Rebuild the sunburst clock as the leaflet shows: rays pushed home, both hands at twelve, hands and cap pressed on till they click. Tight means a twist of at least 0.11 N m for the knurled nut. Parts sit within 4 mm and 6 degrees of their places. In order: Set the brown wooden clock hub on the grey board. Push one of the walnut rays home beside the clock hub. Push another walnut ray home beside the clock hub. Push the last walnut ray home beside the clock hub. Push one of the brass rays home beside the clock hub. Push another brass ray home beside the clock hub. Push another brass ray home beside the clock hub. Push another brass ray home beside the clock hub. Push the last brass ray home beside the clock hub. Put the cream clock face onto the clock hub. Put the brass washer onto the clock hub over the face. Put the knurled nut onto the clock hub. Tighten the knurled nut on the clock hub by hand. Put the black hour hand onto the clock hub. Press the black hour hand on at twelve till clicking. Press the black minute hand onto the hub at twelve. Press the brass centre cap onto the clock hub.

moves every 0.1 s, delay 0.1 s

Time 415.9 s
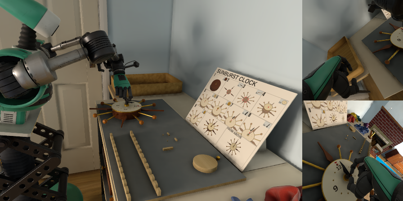C520 R472594501500600498538498408002t518533608i522556610m507545563r490543556l478542551e455524446 L437574567500600500405500470013t518473607i517433608m506456574r490460566l478461559e339549594

Rt500496500i498505499m500499502r500499501l500499501
Rt500493500i499510499m500499505r500497503l500500503
Rt500494500i499510498m500499506r500498506l501499504
Rt500497499i499507499m500500506r500499504l502497504
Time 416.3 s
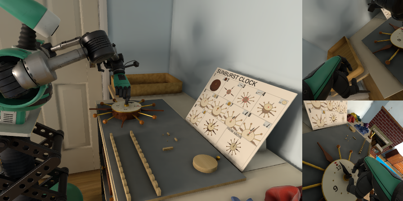C520 R472594501500600498538498408010t517528607i518563609m507544566r490541558l477541553e455524446 L437574567500600500405500470013t518473607i517433608m506456574r490460566l478461559e339549594

Rt500500499i499502499m500500506r500500503l501498505
Rm500499505r500500502l500500503
Rr500500502l500501503
Rr500500502l501500502
